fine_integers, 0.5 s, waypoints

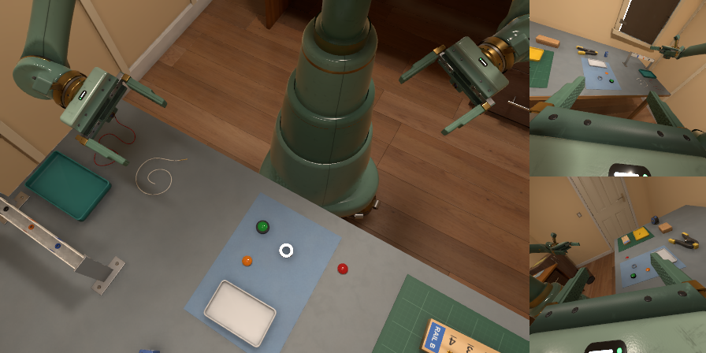R 294 -397 259, 53 83 -16, 80 -55 -22, 110. L 257 111 234, 48 -86 -20, -84 -51 19, 110. Camera 642 -173 795, -42 -2 -91, 4 100 -5
29420,-39694,25907,-18031,-7402,-13584,11000,25711,11068,23382,18053,-8411,13108,11000

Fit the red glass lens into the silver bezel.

29429,-39707,25975,-18031,-7402,-13584,11000,25736,11049,22710,18053,-8411,13108,11000
